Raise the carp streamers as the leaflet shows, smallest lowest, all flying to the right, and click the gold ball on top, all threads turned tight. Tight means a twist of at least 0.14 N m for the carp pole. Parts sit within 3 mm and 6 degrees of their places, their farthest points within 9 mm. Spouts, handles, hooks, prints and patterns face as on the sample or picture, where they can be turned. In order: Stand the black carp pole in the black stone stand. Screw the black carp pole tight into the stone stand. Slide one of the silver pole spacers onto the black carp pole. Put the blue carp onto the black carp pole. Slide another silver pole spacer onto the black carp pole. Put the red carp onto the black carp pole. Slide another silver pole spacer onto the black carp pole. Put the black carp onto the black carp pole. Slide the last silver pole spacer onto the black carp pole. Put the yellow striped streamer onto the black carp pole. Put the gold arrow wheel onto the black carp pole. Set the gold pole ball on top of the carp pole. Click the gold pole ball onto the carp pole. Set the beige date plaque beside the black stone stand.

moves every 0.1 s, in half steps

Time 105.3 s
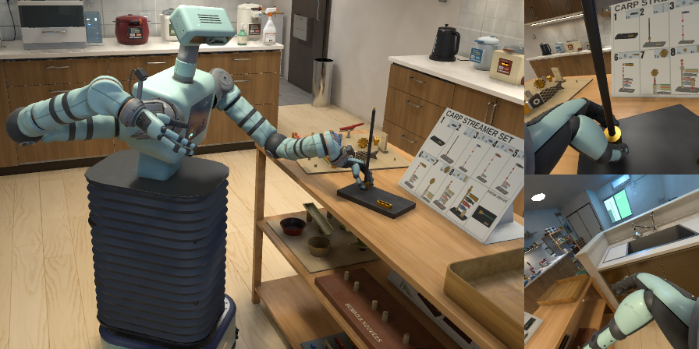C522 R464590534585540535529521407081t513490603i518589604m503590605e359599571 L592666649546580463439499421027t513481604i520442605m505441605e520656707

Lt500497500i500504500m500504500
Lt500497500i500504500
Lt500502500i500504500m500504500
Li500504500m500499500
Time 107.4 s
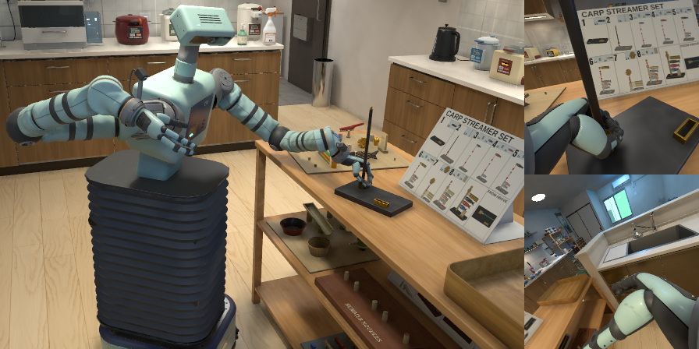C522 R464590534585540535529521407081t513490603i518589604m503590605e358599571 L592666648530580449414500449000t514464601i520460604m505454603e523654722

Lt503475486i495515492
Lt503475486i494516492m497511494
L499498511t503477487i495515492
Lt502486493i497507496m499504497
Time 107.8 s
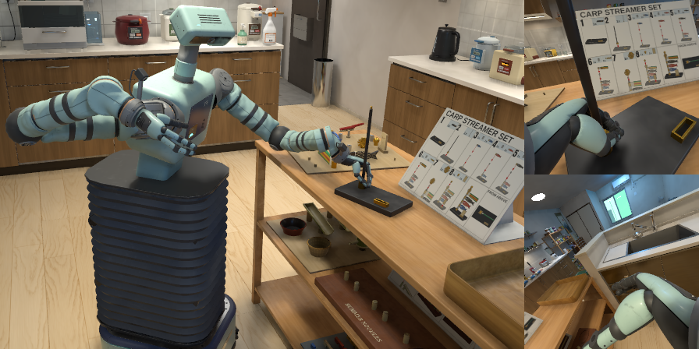C522 R464590534585540535529521407081t513490603i518589604m503590605e359599571 L592666648530580448414499450000t514461601i520460605m507458602e523654722

Lt500505501i501492501m499493501
Lt499519503i501485500m499483502
Lt498522503i501484500m499482502
Lt498521502i500486500m499486501
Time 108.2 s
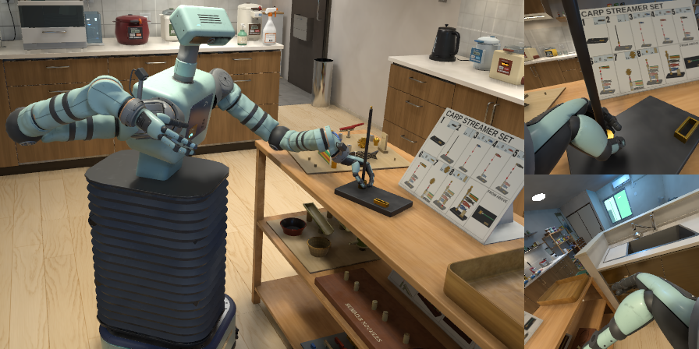C522 R464590535585540535529521407081t513490603i518589604m503590605e359599571 L592666649530580448414499449018t513476603i520447605m506443604e523654723

Lt499509501m500495501
Lt500502500
Lt500498500
Lm500501500
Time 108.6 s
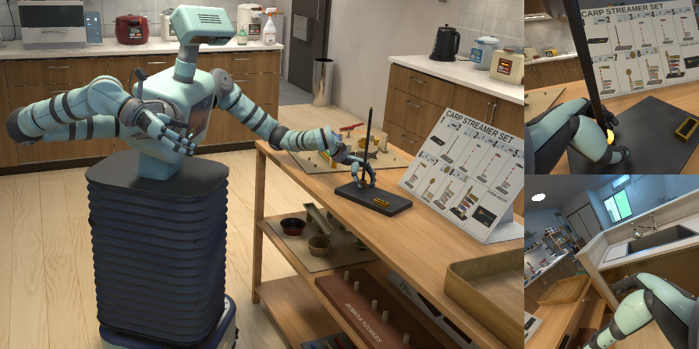C522 R464590534585539535529521407081t513490603i518589604m503590605e359599571 L592666649530580448414499449032t512484604i520439605m506438605e523654723

hold
hold
hold
L492496514500480500500
L485494526500458500500e483520465
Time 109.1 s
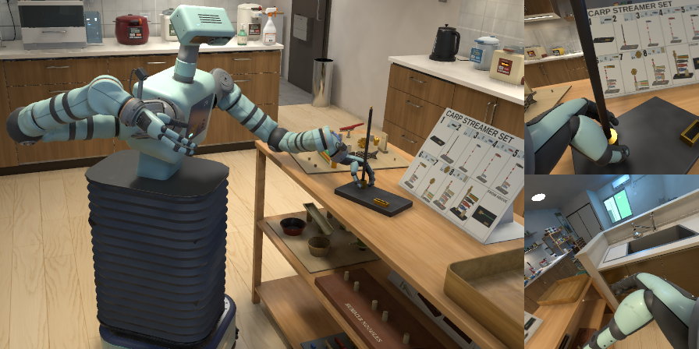C522 R464590534585540535529521407081t513490603i518589604m503590605e359599571 L591666651535580451419499441031t512483604i520439605m506439605e522655721

L488494518500450500500e483518445
L494496506500452500500t500498500i500502500m500503500e478516428
L497498501500470500500t500496500i500505500m500505500e482510446
Lm500505500
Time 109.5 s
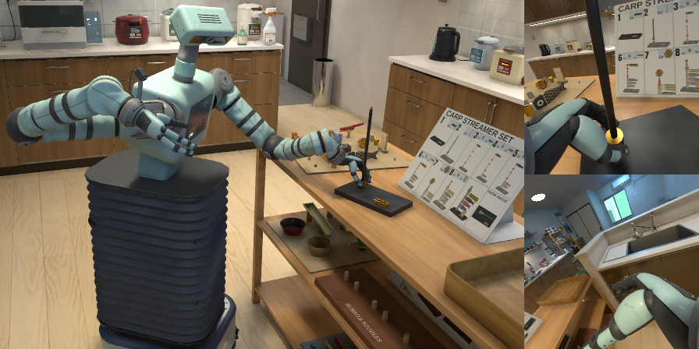C522 R464590534585539535529521407081t513490603i518589604m503590605e359599571 L590666653546580462438499422026t512481604i520442605m506442605e518658710

Lt500501500i500505500m500505500
Li500505500m500505500
Li500505500m500505500
Li500505500m500501500
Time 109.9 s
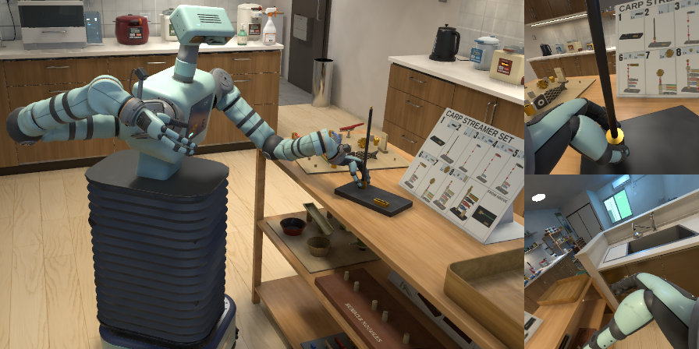C522 R464590534585540535529521406081t513490603i518589604m503590605e359599571 L590666653546580463438499421023t512483604i520448605m506447606e518658709

Li500505500
Li500505500
Li500505500
Lt501493500i499503499m500504499
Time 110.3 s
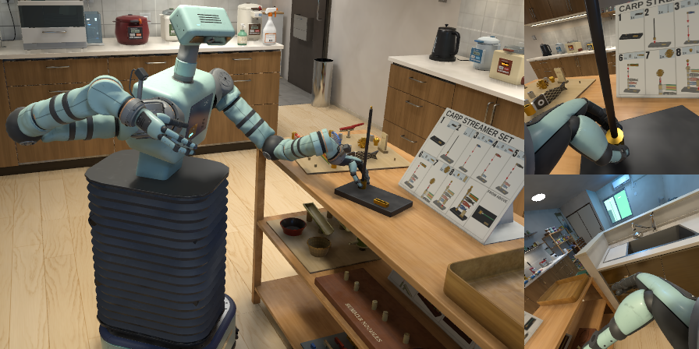C522 R464590534585540535529521407081t513490603i518589604m503590605e359599571 L590666653546580463438499421021t512483604i521452606m506446606e518658709

Lt501484497i498506497m499508497
Lt502480495i498508496m499510496
L498498503500510500500t502478493i498510495m499511494
L498496503500522500500t502476492i498512495m499513494
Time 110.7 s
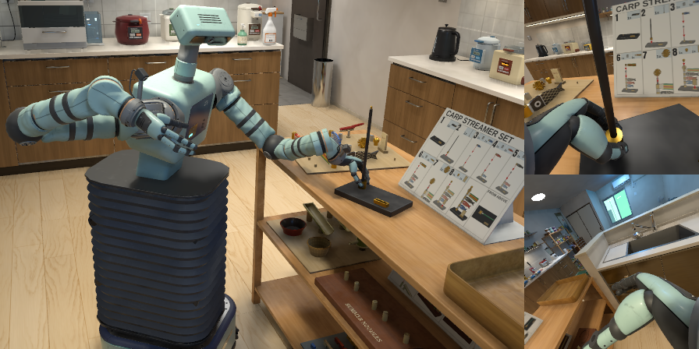C522 R464590534585540535529521407081t513490603i518589604m503590605e359599571 L590666653544580460434499425016t514479604i520453605m505447605e518658711

L497496505500532500500t502473489i497513494m499515493
L497496505500536500500t502471488i497513494m500516492
L496496507500534500500t501468485i496513493m500517491e514488553
L496494507498528499500t499469486i496513494e513486546
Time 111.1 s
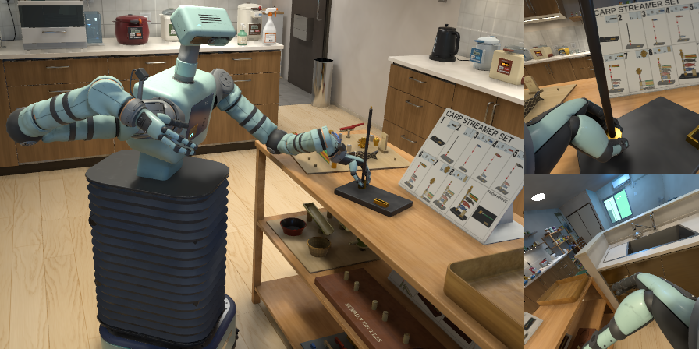C522 R464590534585540535529521407081t513490603i518589604m503590605e359599571 L591666652534580451418500443009t518474603i519457603m503448604e521656721

L496494507498516499500t498469485i496514494m499520491
Lt497472486m502521490
hold
L495494509t497473487m499522489
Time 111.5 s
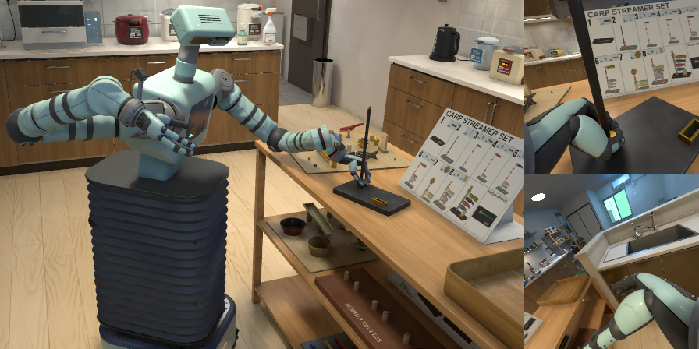C522 R464590534585540535529521407081t513490603i518589604m503590605e358599571 L590666652532580450415500447000t515469601i518462602m506451605e522655724

hold
Lt500476489i497511495
Lt501476489i497513495m497519489
hold
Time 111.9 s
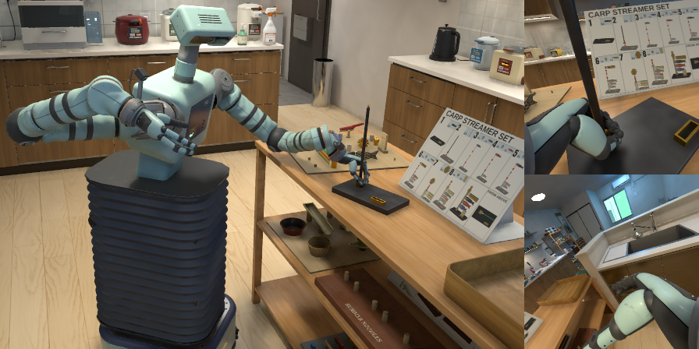C522 R464590534585540535529521407081t513490603i518589604m503590605e358599571 L590666652532580449415500447000t511465601i518463603m506457603e521656724

Lt501488495i498506497m499508496
Lt502502500i501498499m500497501
Lt502503500i501497499m500496501
Li501498499m500496500
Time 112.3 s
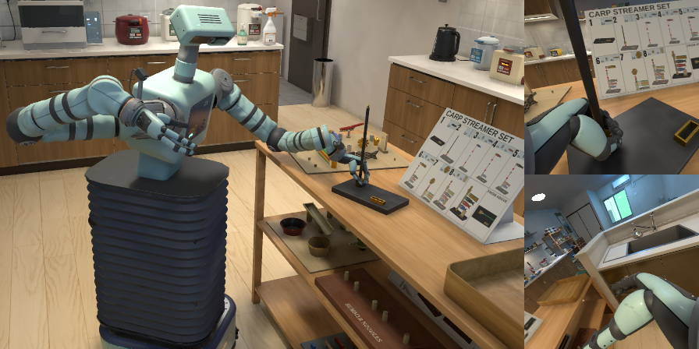C522 R464590534585540535529521407081t513490603i518589604m503590605e359599571 L590666652532580449415500447000t512468601i519460603m506454605e521656724

Lt501502500i500498500m500497500
Lt500503500i500497500m500497500
Lt500511502i502486502m500488500
Lt500517502i501483502m500484499
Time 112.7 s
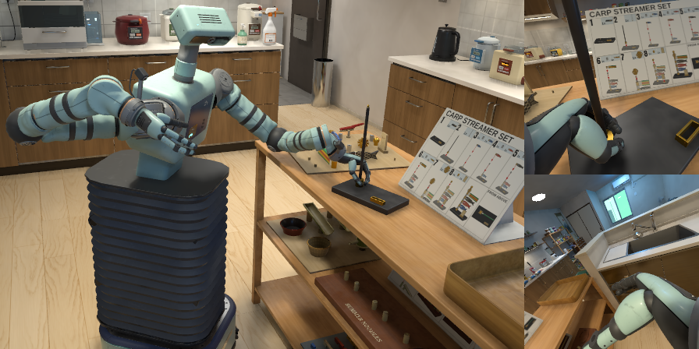C522 R464590534585540535529521407081t513490603i518589604m503590605e359599571 L590666653532580449415500447014t512475603i520452604m506445605e521656724

Lt500514502i501485502m499489500
Lt500506501i500491501m499496500
Lt500499501m499501501
hold
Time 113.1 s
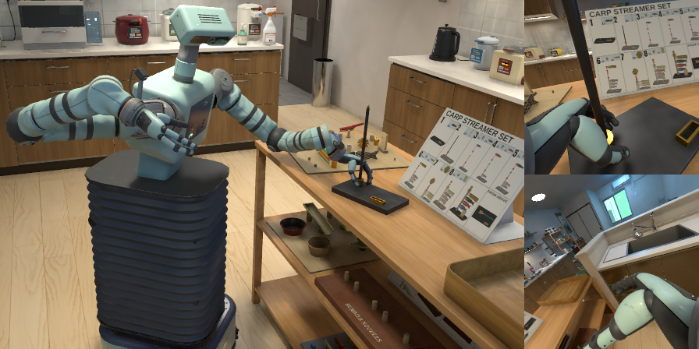C522 R464590534585540535529521407081t513490603i518589604m503590605e359599571 L590666653532580449415500447032t512483604i520440605m505438605e521656724

hold
hold
L496498507t500502500i500498500m500499500
L493498512
L489496517
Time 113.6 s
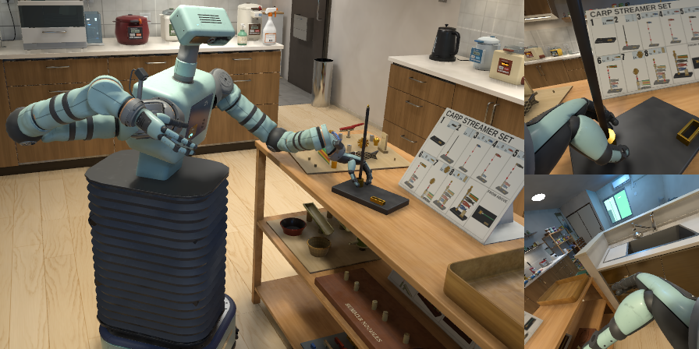C522 R464590534585540535529521407081t513490603i518589604m503590605e359599571 L589666654532580449415500447033t512483605i520438605m505438605e521656725

L488496518m500499500
L491496516
L491498511
L493498508
